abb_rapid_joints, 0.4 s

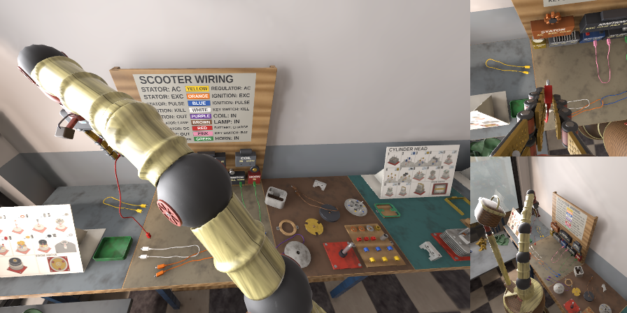R joints -40 31 3 46 -11 94 56, 613 418 485, 20 -7 -98, -30 -95 1, 11. Torso joints 212. Base. Camera 60 176 863, 73 -21 -65, -27 -96 1
MoveAbsJ [-39.7,31.2,2.8,45.6,-10.7,93.5,55.8], vmax, fine, tool0;
g_MoveTo 11.3;
Set_torso [212.5];
Set_base [0.0,0.0,0.0];

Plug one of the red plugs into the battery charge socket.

MoveAbsJ [-36.4,23.5,10.9,59.4,-10.0,78.8,54.1], vmax, fine, tool0;
g_MoveTo 0.4;
Set_base [0.1,0.0,0.0];
